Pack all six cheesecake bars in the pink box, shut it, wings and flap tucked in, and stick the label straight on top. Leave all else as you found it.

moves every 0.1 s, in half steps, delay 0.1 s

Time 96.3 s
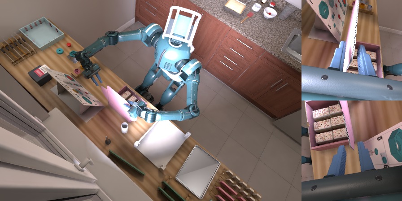C563 R449774414547579460436500423024e463750496 L497763372434550556565500576019e603757362

hold
hold
hold
hold
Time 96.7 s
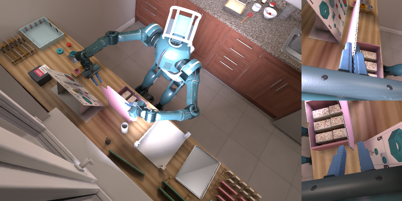C563 R449774413547579460436500423024e463750496 L497763373433550555564500577002e603757362

hold
L503500503492502507500
L504502505485502513500
L507502508477502520500e530500498
L507502508473502524500
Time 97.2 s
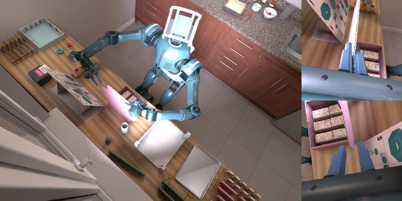C563 R449774414547579460436500423024e463750496 L497763373431550552564507577002e605757362

L508504509471502525500
L508504509470502526500
L507504508471502525500
L505506506471502525500
